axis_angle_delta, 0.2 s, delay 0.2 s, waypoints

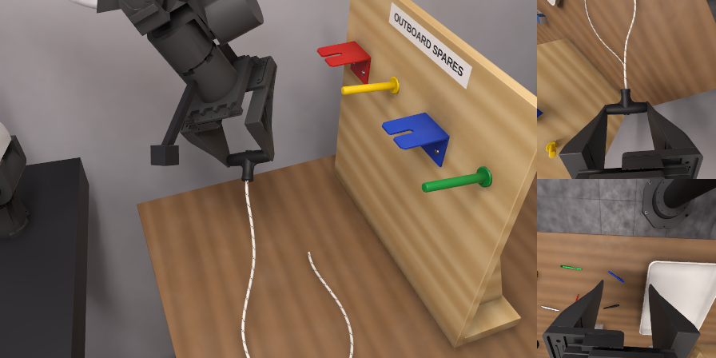R 399 -301 81, 1 -1 -100, -7 100 -1, 75. L 412 214 190, 48 4 -88, -78 47 -40, 64. Camera 325 -321 644, 16 72 -68, 97 -22 -1

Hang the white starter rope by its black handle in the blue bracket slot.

left position: 2.8 -4.4 7.1; rotation: 0.62 -0.45 -0.64 28.5; gripper: 5.4
